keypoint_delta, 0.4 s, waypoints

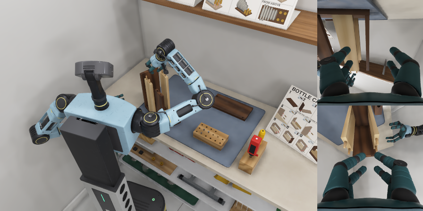R -96 906 1194, -33 85 42, -87 -10 -49, 18, tips 18 -17 131, 19 17 131, -19 17 131, -19 -17 131. L -300 1174 1220, 85 0 53, -53 0 85, 86, tips 19 51 131, 19 -51 131, -19 -51 131, -19 51 131. Base. Camera 1291, -6 71 71, 100 8 0

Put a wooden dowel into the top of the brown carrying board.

R615555487544506502532513507t500500500i500500500m500500500r500501500 L500500500499500503503500496t500500500i500500500m500499500r500500500 B500500500
